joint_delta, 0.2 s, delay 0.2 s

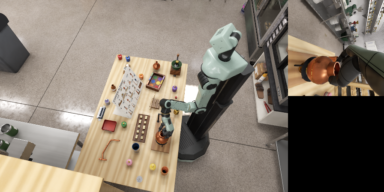R joints 17 -10 135 51 -106 -107, 424 66 215, 56 12 -82, -20 98 0, 33, tips 20 19 149, 20 90 150, 8 54 76, -13 52 68. Torso joints 743. Base. Camera 738 443 1634, -20 -46 -86, -89 45 -3

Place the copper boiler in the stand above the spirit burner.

R495494491488509488485t500523496i503477495m500500501r500500500 B500500500
